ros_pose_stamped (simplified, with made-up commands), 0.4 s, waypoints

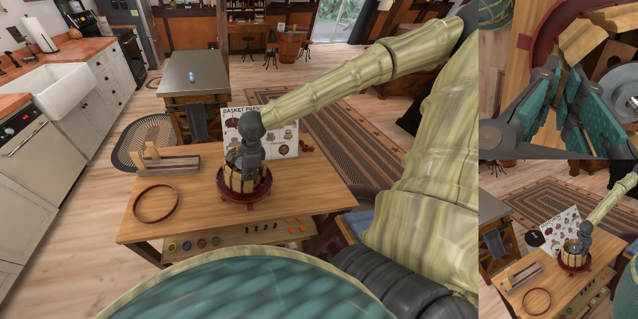R 500 -198 188, 1 0 -100, 98 -19 1, 9. Base. Camera 126 -27 705, 65 -23 -72, -33 -94 0
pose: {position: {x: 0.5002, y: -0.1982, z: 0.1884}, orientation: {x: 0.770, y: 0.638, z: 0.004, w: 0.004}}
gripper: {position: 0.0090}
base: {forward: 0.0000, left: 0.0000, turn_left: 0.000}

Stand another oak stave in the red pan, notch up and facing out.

pose: {position: {x: 0.5001, y: -0.1984, z: 0.1885}, orientation: {x: 0.770, y: 0.638, z: 0.004, w: 0.004}}
gripper: {position: 0.0223}
